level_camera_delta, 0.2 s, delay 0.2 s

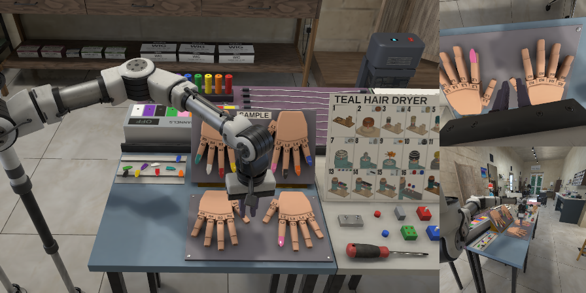R 82 742 638, 0 100 0, -99 0 -15, 16. Base. Camera 1665, 1 64 77, 100 -2 0

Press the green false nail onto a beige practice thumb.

R405500560500438501500 B500500500
